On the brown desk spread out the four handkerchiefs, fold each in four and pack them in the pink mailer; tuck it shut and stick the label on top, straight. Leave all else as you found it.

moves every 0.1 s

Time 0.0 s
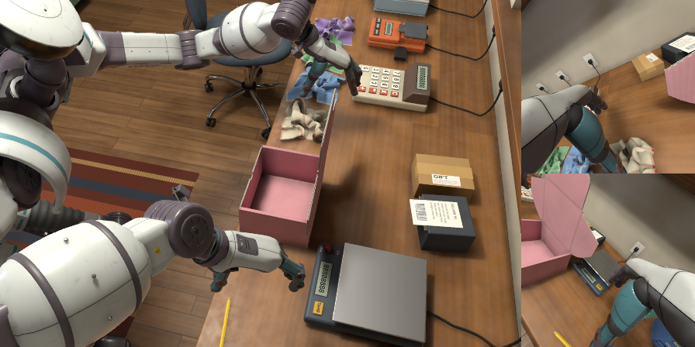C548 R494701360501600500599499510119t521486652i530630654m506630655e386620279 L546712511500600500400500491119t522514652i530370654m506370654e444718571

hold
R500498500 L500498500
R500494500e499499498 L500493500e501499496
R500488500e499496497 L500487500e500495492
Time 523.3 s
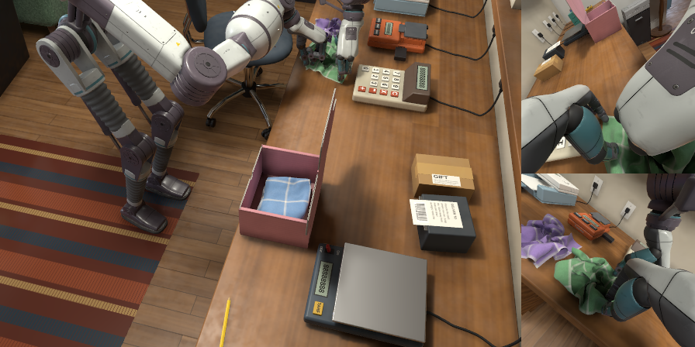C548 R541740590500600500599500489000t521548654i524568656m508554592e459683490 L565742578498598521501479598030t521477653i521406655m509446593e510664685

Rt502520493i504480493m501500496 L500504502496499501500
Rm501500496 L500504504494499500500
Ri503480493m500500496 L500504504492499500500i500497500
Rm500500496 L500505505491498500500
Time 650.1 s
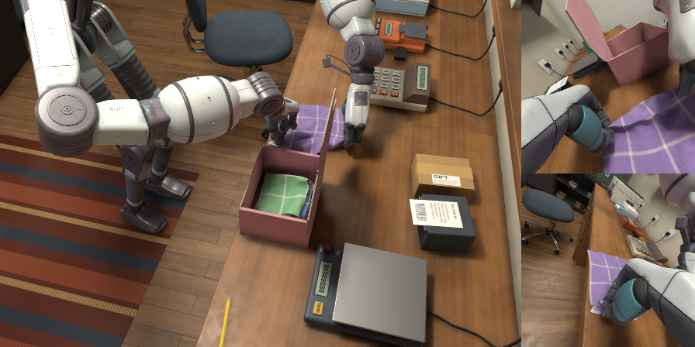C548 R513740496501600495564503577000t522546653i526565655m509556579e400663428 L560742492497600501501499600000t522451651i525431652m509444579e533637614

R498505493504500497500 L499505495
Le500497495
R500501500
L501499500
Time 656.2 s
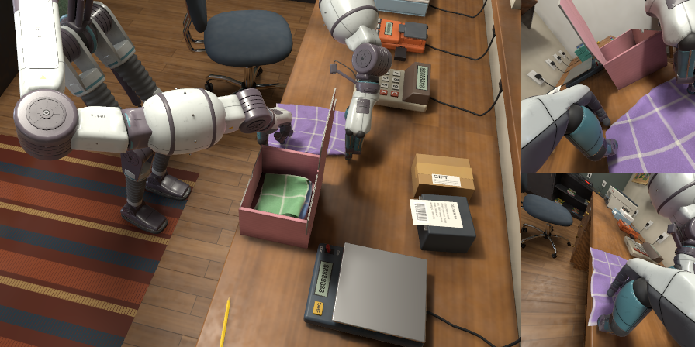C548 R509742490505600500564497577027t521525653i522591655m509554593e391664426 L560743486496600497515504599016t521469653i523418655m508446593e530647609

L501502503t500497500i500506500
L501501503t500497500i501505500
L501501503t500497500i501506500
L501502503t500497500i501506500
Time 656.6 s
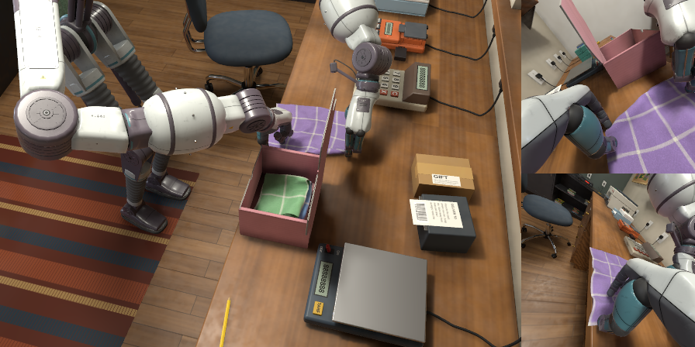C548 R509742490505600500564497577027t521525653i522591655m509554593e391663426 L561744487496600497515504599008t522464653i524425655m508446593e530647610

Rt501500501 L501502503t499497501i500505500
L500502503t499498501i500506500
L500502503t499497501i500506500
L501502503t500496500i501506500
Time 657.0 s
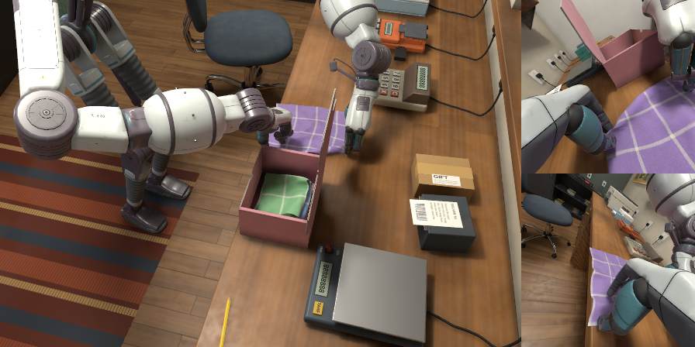C548 R509741490505600500564497577027t521525654i522591655m509554593e391663426 L561743488496600497515504599000t522459653i525432656m508446593e530647611

L501502503t500495500i501506499
Rt500500499 L501502503t499495500i501506499
L501502502t499496500
Lt499495500
Rt500499500 L501502501t500495498i501506498m500500499
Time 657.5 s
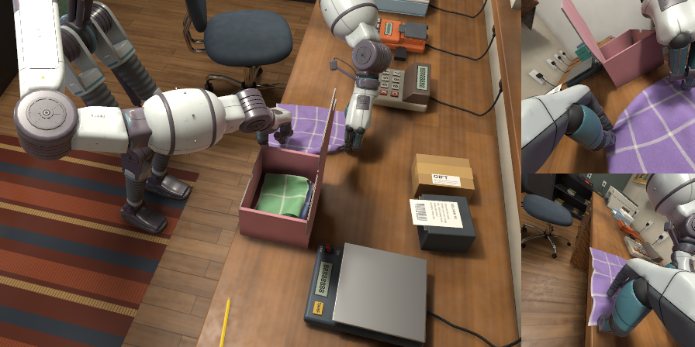C548 R509742490505600500564497577027t521525653i522591655m509554593e391664426 L561743489496600497515504599000t522455654i525435655m508446593e530647612

Lt500489496i502513495m501500497
Lt501482494i503519493m501501496
Lt501480494i503519493m500500496
Lm500500496
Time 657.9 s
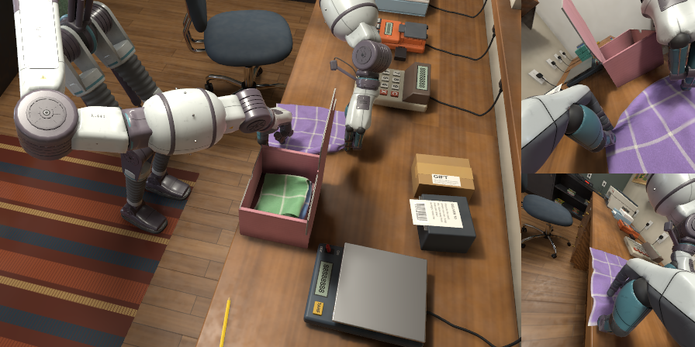C548 R509742490505600500564497577027t521525653i522591655m509554593e391664426 L561743489496600497515504599000t522456654i526437655m509446589e530647612

Lm500500496
Lm500500496
Lm500500496
Lm500500496
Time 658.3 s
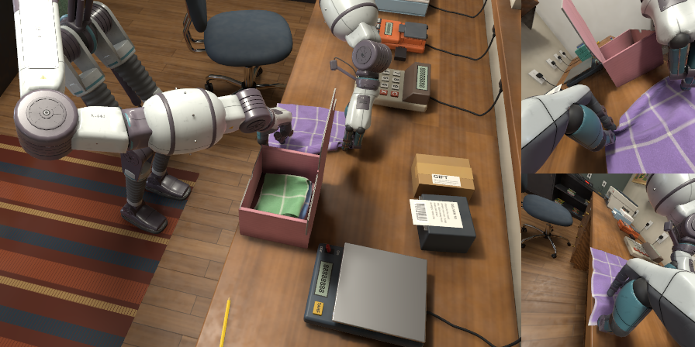C548 R509742490505600500564496577027t521525653i522591655m509554593e391664426 L561743489496600497515504599000t522455654i532438655m509446584e530647613

Lm500500496
L500500500m500499497
L501499501499500500500
L501496502497500500500m500498498
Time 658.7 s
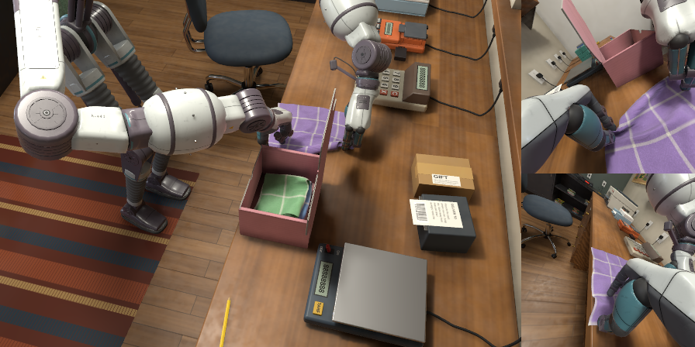C548 R509742490505600500564496577027t521525653i522591655m509554593e391664426 L561743490496600496515504599000t521454654i532438655m509445580e530647613

L500491503495499501500m500499499
L499487504493498501500
L500486505492498501500
L500487506491498501500
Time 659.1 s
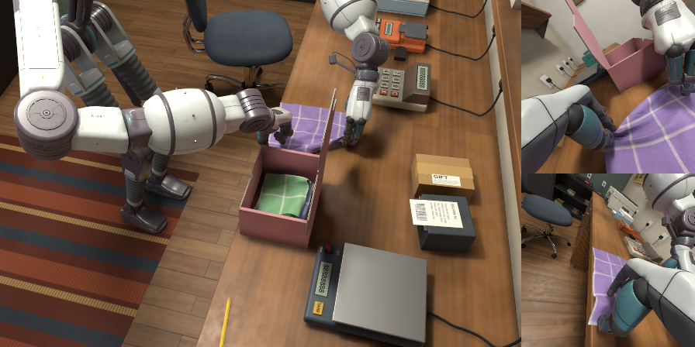C548 R510742490505600500564496577027t521525653i522591655m509554593e391664426 L561738491495599487513513598000t519453653i531439654m509444579e531648621

L500487507490498501500
L500488507489499501500
L500488507488499502500e494517526
L499490507488499502500
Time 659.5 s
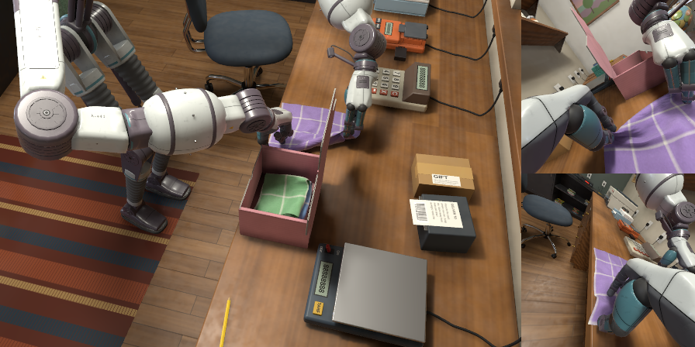C548 R510742490505600500564496577027t521525653i522591655m509554593e391664426 L560733493494596472510528595000t518453653i531439654m509444579e529654632

L500491506489499501500
L500494505492499501500
L500496504495499501500
Rt501499501 L500498502497499500500
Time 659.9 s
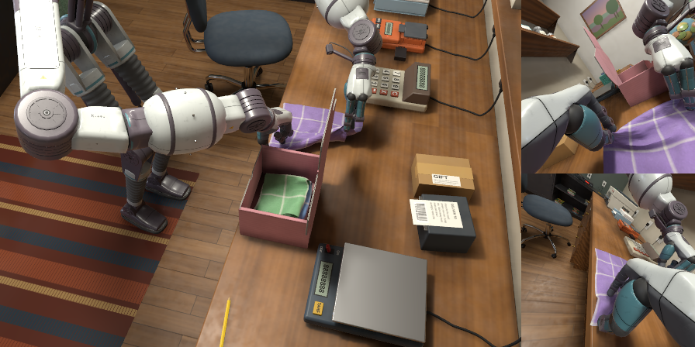C548 R510742490505600500564496577027t521525653i522591655m509554593e391664426 L561729495493592461508540591000t518453653i531439654m509444579e527660639

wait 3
Rt501498500
hold
hold
R500500500 L500502500499500500500
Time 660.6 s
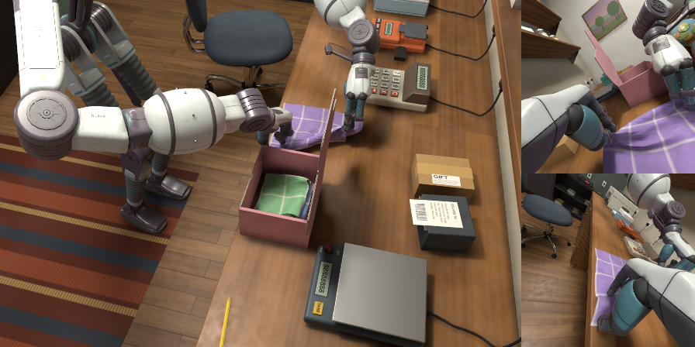C548 R510742490505600500564497577027t521525654i522591655m509554593e391663426 L560729495494591460508541591000t518453653i531439654m509444579e526660640

R500499500 L500504500498500501500
R500496500500502500500t500498500 L499507502498501501500
R500494500501503500500t500498500i500501500 L499509504497501500500
R500492500502505500500t500499500 L499510506497500500500
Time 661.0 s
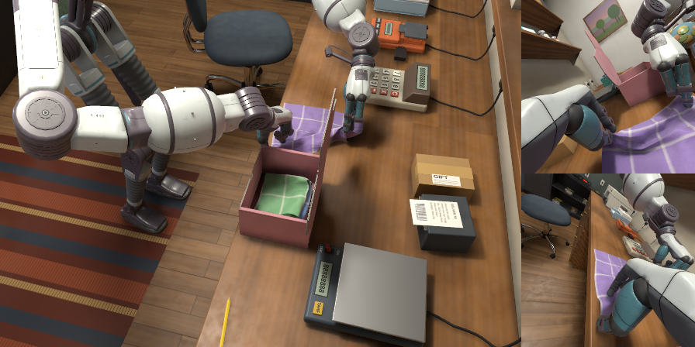C548 R510740490505600500566496575029t522523654i522591655m509554593e390663425 L560732495493590457508544590000t518453653i531440654m509444579e524665641

R499492500503507499500t499500500 L500509508
R498491500504509498500 L501506510
R497492500505510498500i500501500 L501506512501500500500
R498493499505511498500 L501507512504500500500e503492505
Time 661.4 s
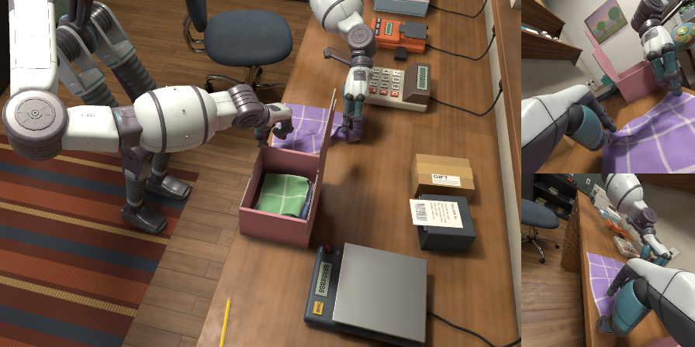C548 R509737491507600505574491566030t521523654i522592655m509554593e386662424 L561735499493590456508544589000t518453653i531440654m509444579e523668644

R498494500504510498500 L501507510506500500500e506485502
R497495500504510498500 L501507507507500500500e508483499
R497496499504510497500 L500508507508500500500
R498496500504510497500t500499500i499501500 L501507505509500499500
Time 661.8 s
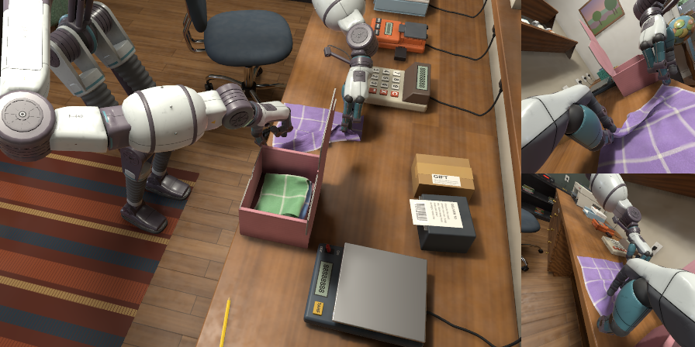C548 R508734491512599510583485554030t521523654i522593655m509554593e380663424 L561738503493593465508536593000t518453653i531440654m509444579e526662644

R498496500504510497500 L501506503510500499500
R498497500503510497500 L500507501511500499500
R498499500502509497500 L500506500512500499500
R499499501502508497500 L501505499511500499500
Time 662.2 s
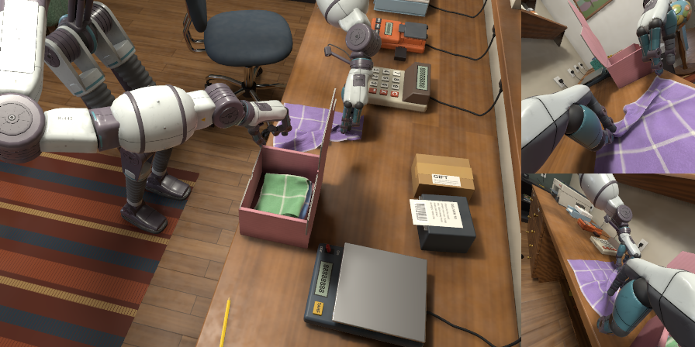C548 R508733491517598512589479540031t521522654i521594655m509554593e374665424 L561741505495598479508521597000t518453653i531440654m509444579e529653639

R499499500502507497500 L501504500509500500500
R499499500501505498500 L500503500507500500500
R499499500501503499500 L500501500
L500501500502500500500
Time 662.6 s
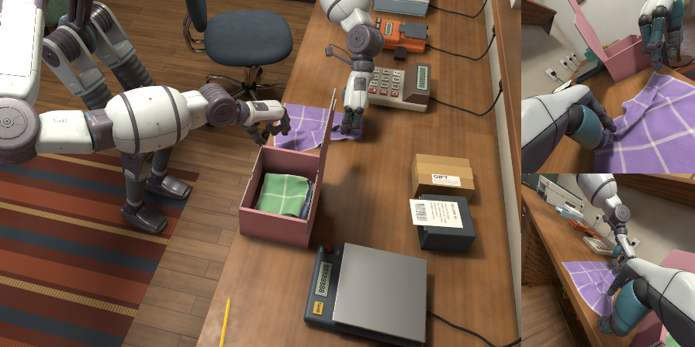C548 R507732491521597513591476533031t521522654i521594655m509554593e371667425 L561742505495599489508511599000t518453653i531440654m509444579e531648634

R500501500500501500500
hold
hold
hold
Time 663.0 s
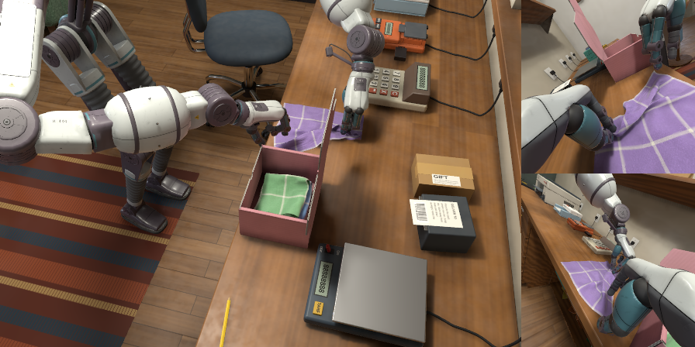C548 R507732491521597513592476532031t521522654i521594655m509554593e371667425 L562743505495599490508511599000t518453653i531440654m509444579e531648633

hold
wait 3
L500500498
L500500497499500500500
L501500494497500500500
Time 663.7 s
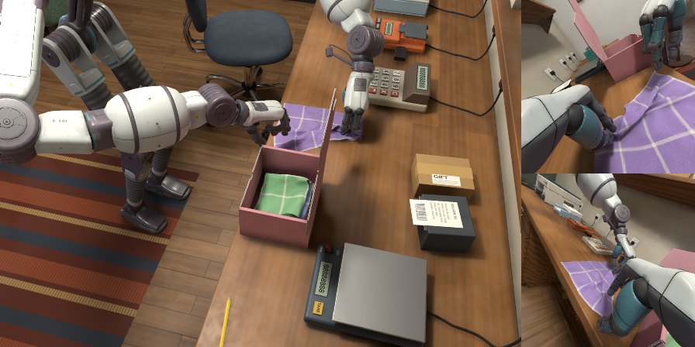C548 R507732491521597513592476532031t521522654i521594655m509554593e371667425 L561743505495599489508511599000t518453653i531440654m509444579e531648633

L501500492496500500500e498504497
L501500489496499500500e498505496
L501500488495499499500e498508496
L500503488496499500500e497512496
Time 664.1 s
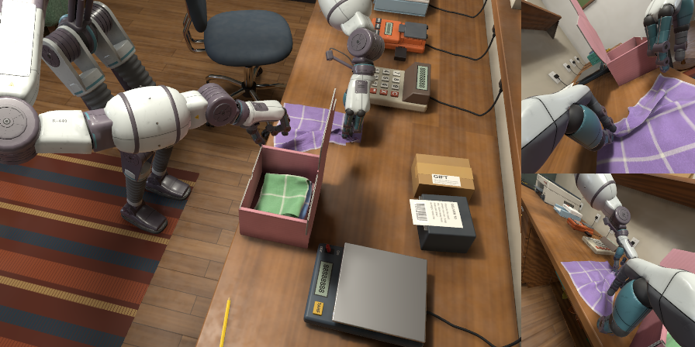C548 R507733491521597513592476532031t521522654i521594655m509554593e371667425 L562743500495598483508517598000t518453653i531440654m509444579e530651631

L502499487496499500500e498508494
L501499486498499500500e499504489
L499501485
L499500485502499499500
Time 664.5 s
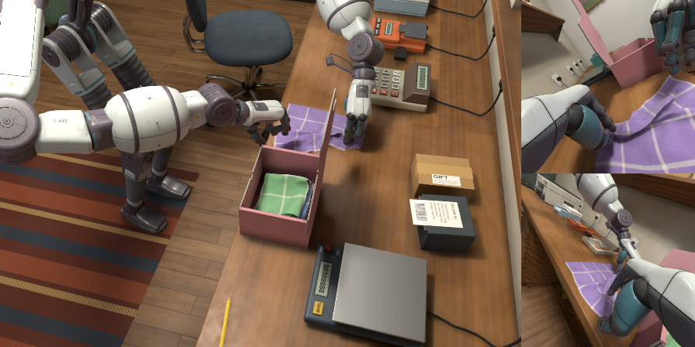C548 R508732491521597513592476532031t521522654i521594655m509554593e371667425 L562742494495598480506520598000t518453653i531440654m509444579e530653627

L499502487
L500499487
L500501489501500500500
L500499492
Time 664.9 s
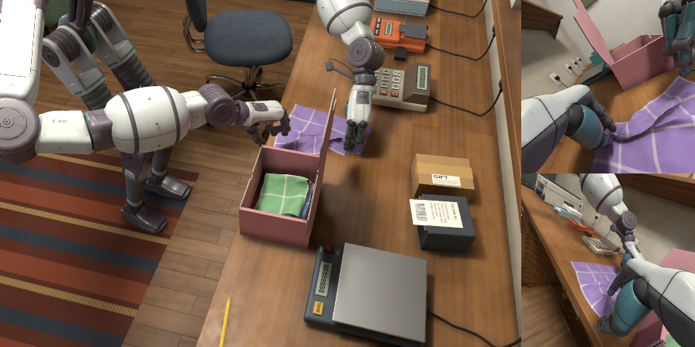C548 R507732491521597513592476532031t521522654i521594655m509554593e371667425 L562743489496598482506518598000t518453653i531440654m509444579e530652621

L500500495
L501500498500499500500
hold
hold
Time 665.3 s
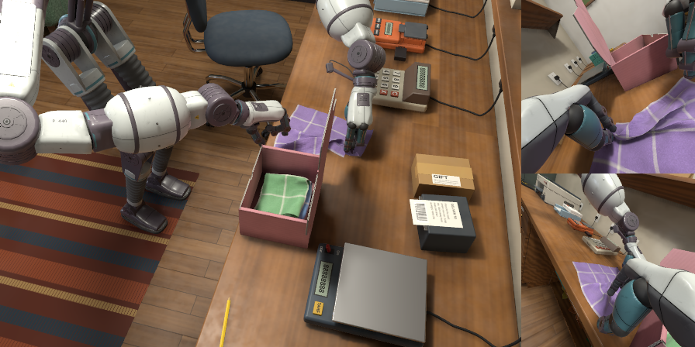C548 R507732491521597513592476532031t521522654i521594655m509554593e371667425 L562743488496598483505518598000t518453653i531440654m509444579e529652620

hold
L500500501501500500500
L501500501t505490497i496509496m500501503
L501499502502501501500t504501499i494494500m500500507
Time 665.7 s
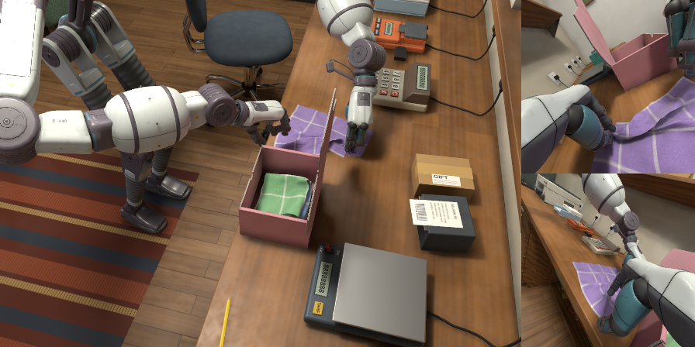C548 R507732491521597513592476532031t521522654i521594655m509554593e371667425 L562743488496599484505517598000t516452653i528438655m509445581e530652620

L501500503504501502500t504497501i495495501m500503510
L502498503505501502500t506501501i497492501m500501510
L502498504505501502500t504504501i497490500m500500507
L501498505505501502500t503509500i497487499
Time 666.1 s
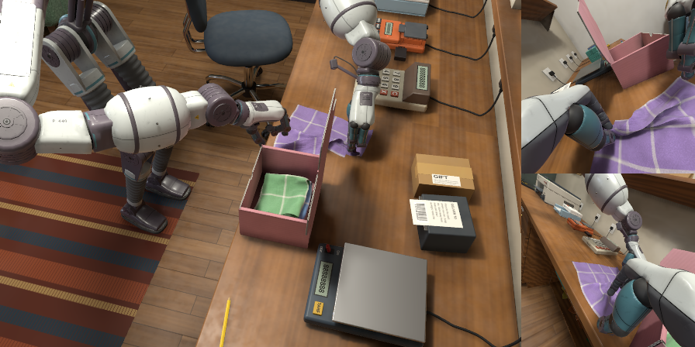C548 R507732491521597513592476532031t521522654i521594655m509554593e371667425 L562742490493599491507510599000t522456654i524428655m509446592e530650617

L501497507504501502500t501511499i499489499
L499496507504501502500t500511500i499491500
L498498508504501502500t499501500i500501500
L496499505504501502500t499501500i500500501e502491498
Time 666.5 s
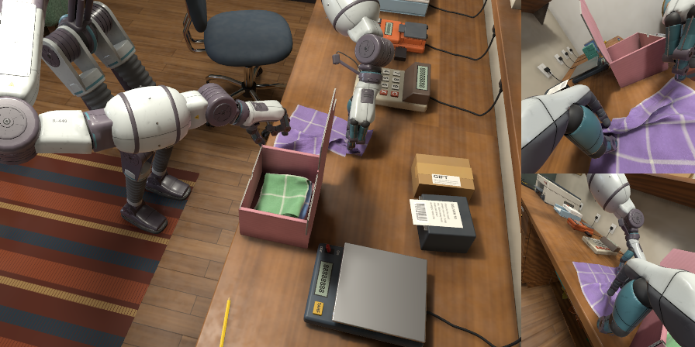C548 R507732491521597513592476532031t521522654i521594655m509554593e371667425 L562741493490599496508504600011t522464653i523420655m509446593e531647617

L495500504503501501500t499503500i499497500
L493499502502501501500t500508500i499492500
L492500503502500502500t500510500i499490500
L491501503t500509500i499491500
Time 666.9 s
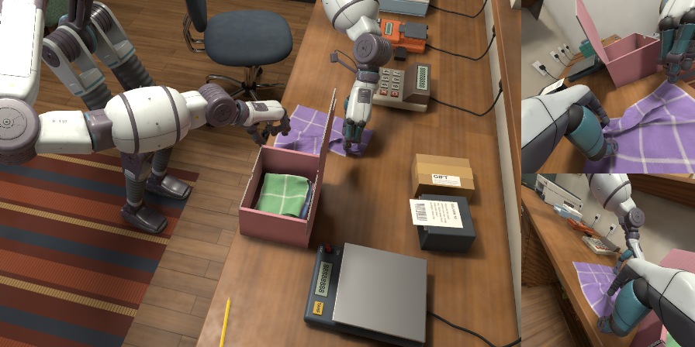C548 R507732491521597513592476532031t521522654i521594655m509554593e371667425 L559741495488599500508501600024t521473653i522411655m509446593e531645617

L491502503501500501500
L493502502502500501500
L495502501
L497503500501500501500
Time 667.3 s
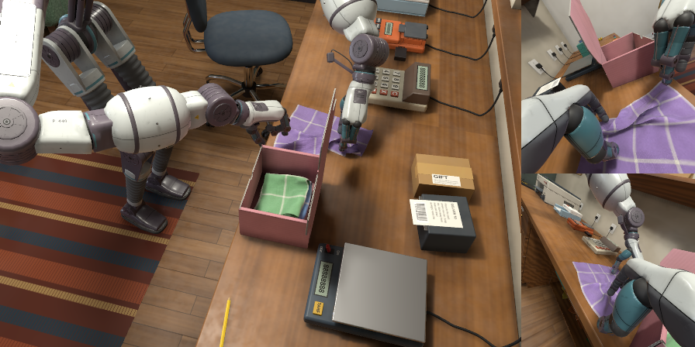C548 R507732491521597513592476532031t521522654i521594655m509554593e371667425 L556742496487599501508500600030t521477653i522407655m509446593e532644618

L498506500
L499505500
L500503500
hold
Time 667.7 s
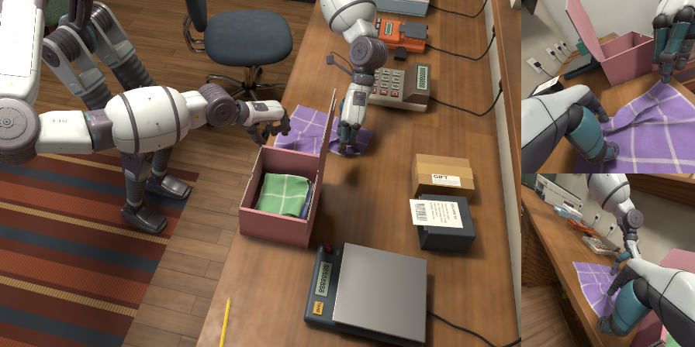C548 R507732491521597513592476532031t521522654i521594655m509554593e371667425 L556744496486599502508499600030t521477653i522407655m509446593e531645617

hold
L500501500t500499500i500501500
L500502500499500500500i500502500
Lt501500500i500500499
L500502500t500502500i499498500
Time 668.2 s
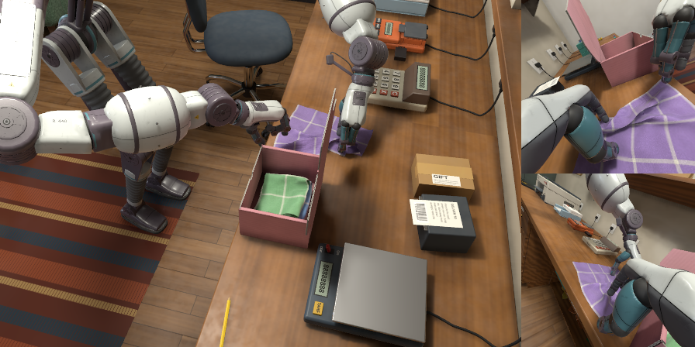C548 R507732491521597513592476532031t521522654i521594655m509554593e371667425 L556744496486599501508500600029t521476653i522408654m509446593e531646618

L501503499t500502500i499499500
L501502499t500506500i499496500
L501502499t500503500i500499500
L502502499t500507500i500495500
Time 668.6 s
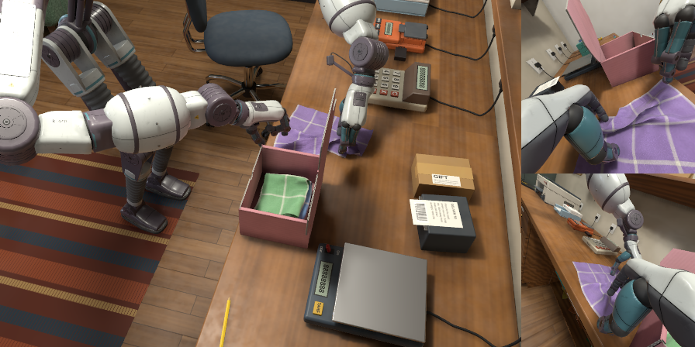C548 R507732491521597513592476532031t521522654i521594655m509554593e371667425 L556744495486599501508500600034t522480653i521405655m509446593e531646617

L502503499t500504500i500497500
L502502499t500507500i500493500
L501502499t499505500i500496500
L502503499t499507500i500493500
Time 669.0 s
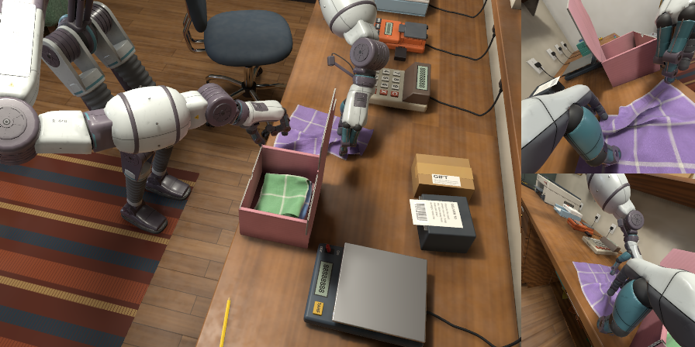C548 R507732491521597513592476532031t521522654i521594655m509554593e371667425 L557744494486599501508500600041t522485653i521400655m509446593e531647616

L502503499i500496500
L502502499t498508500i500493500
Li500496500
L502503499t498509500i500494500
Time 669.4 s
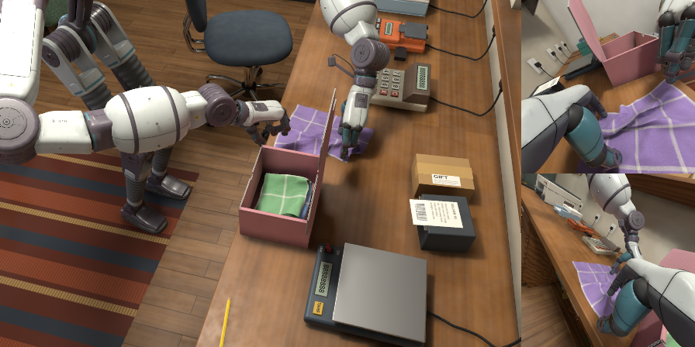C548 R507732491521597513592476532031t521522654i521594655m509554593e371667425 L557744494486599501508500600051t522491653i521393655m509446593e531647615

Lt499508499i500495499
L502503499t498510499i500492499
L502502499i500496500
L502502499t499509499i500495500
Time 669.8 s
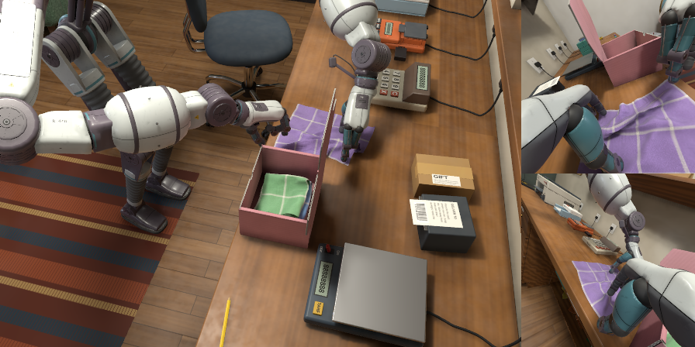C548 R507732491521597513592476532031t521522654i521594655m509554593e371667425 L558744493486599501508500600064t520500652i521385654m509446593e530647614

Lt499506500i500500501
L501502499t500506500i500497501
L501502498t501502500i500498500
L501503498t501502500i500494499
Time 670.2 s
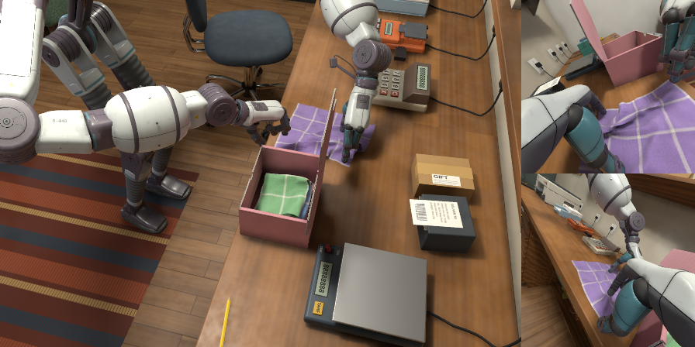C548 R507732491521597513592476532031t521522654i521594655m509554593e371667425 L558744492486599501508501600072t521507652i521382655m509446593e530648614

L501503498i500494499
Lt501503501i500491499
L502502499t500499501i500497500
L502503499t500501500i500497499
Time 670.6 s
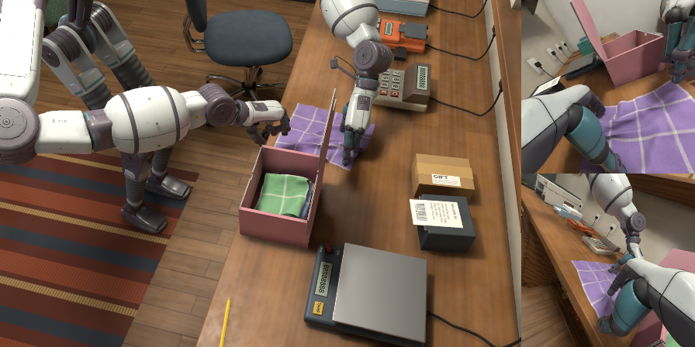C548 R507732491521597513592476532031t521522654i521594655m509554593e371667425 L558744492486599501508500600079t522510653i521374654m509446593e530648613

L502503499499500500500t499503499i500497499
Lt499503499i500496499
Li500499500
Lt499501499i500502501
hold
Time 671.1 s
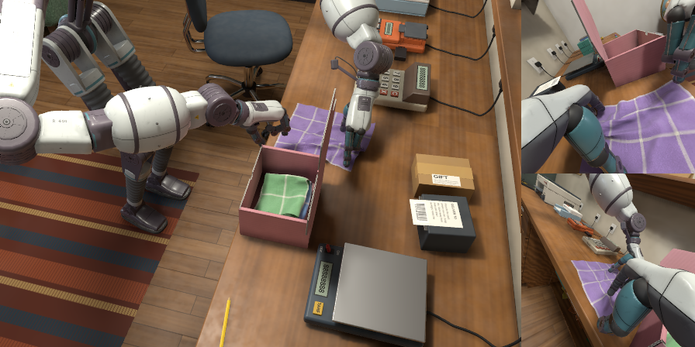C548 R507732491521597513592476532031t521522654i521594655m509554593e371667425 L559745491486599501508500600084t522513652i521371653m509446593e530648612

Li500502501
Rt500501500i500499500 L500501501t499492503
L500498501t499488502i500504501
R501500500500501501500 L500493502499498500500i500506501
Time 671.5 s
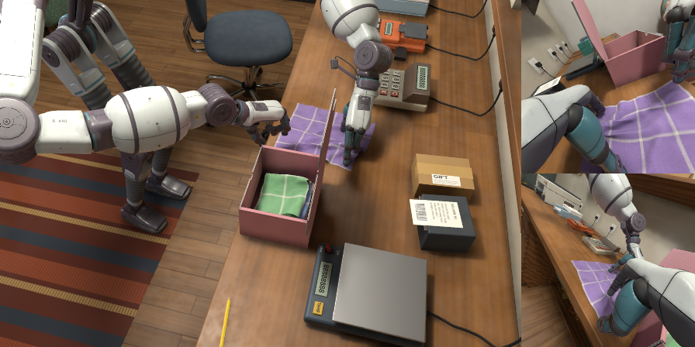C548 R507732491521597513592476532030t521523654i521593655m509554593e371667425 L559744491486599501508500600078t522508653i521374654m509446593e530648613

R501500500499503502500 L500486504499496500500t500490500i500508501
R502499500499505503500 L500480506499494500500t500497500i500507501
R502499501499506503500 L497481509499490500500t500495500i500508500e507475520
R501499501499506503500 L495487513500486500500t500493500i500509500e507470522
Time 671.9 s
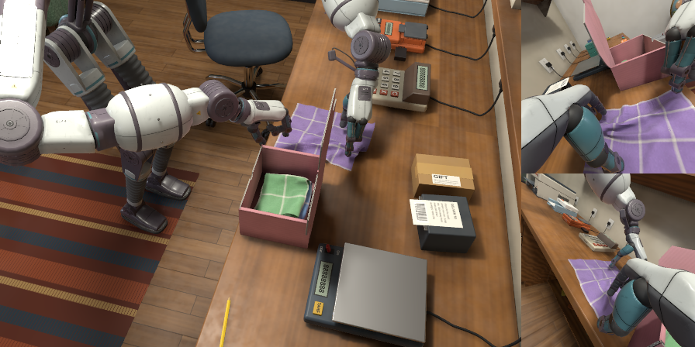C548 R508732490518598511594480526030t521523654i521593655m509554593e372669426 L558738494486599498499501600063t521499653i522384655m509446593e532641619

R501500500499507503500 L493490517500485500500t500490500i500510500e507466521
R501500500500507503500 L491492520500485501500t500490500i500510500e507461517
R501501500500506503500 L490494522500485501500t500489500i500510500e505456514
R502500500500506503500 L488494521500486500500t500499500i500501500e503452506
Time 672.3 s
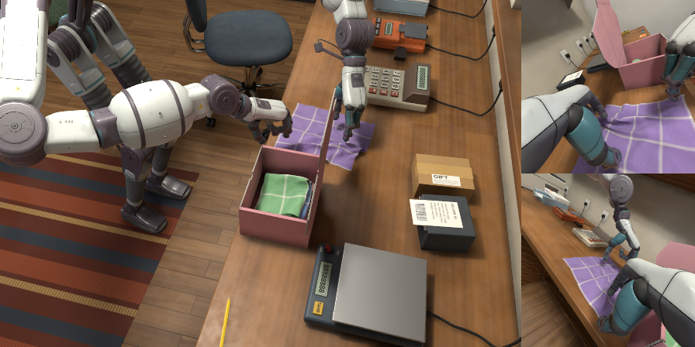C548 R508732491515598509597484517030t521523654i521593655m509554593e373672428 L555734502487599495476501597044t521486653i522398655m509446593e535625627

R502499499499506503500 L489495521501487500500i500499500e501457503
R501500500499505502500 L488498520501488501500t500500499i500502500e500474509
R501501500500505502500 L488500519501488502500t500494500i500506500
R501501500500506503500 L488500519501487501500t500491500i500509500
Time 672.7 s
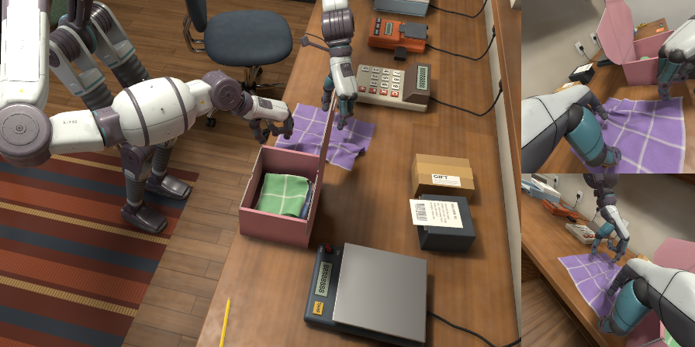C548 R509732490512599508599487509030t521523654i521593655m509554593e374674429 L550733510487599494459501591042t522485653i522400655m509446593e535614632

R502500500500506503500 L488499521501485501500t500495500i500505499
R502500500500506503500 L487500523501484501500t500497500i500504500
R502500499500506504500e508501501 L485500523501484501500t500497500i500502500
R501501498501506504500 L483501523501485501500t500498500i500504500
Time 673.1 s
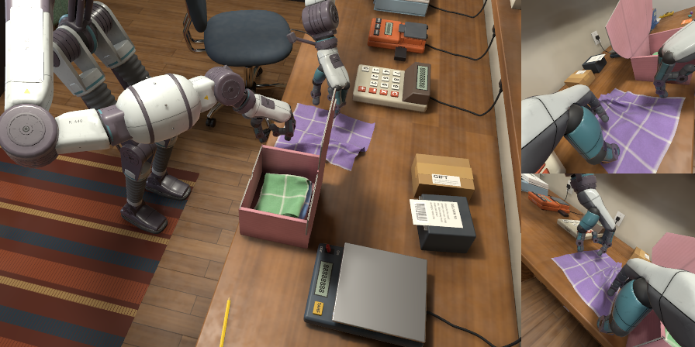C548 R509732490507599508600492500030t521523654i521593655m509554593e377676430 L544733520487599492440499580032t521479653i522406655m509446593e534624648

R502501497501506504500 L482501523501485501500t500501500i500501500e494513525
R502501498501507504500 L482502523502485502500t500499500i500502500
R502500498501507503500 L482502522502485502500i500499500
R501501498501506503500 L483503520502485502500
